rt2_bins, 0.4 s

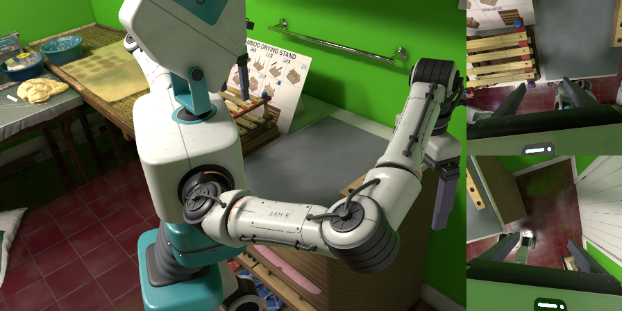R 439 -301 318, 0 0 -100, 0 -100 0, 128. L 239 396 288, 0 0 -100, 45 -89 0, 100. Base. Camera 1 -882 923, 13 82 -56, 96 -24 -13

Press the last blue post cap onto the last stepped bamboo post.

1 128 128 128 128 128 128 0 128 128 128 128 128 128 57 128 128 128
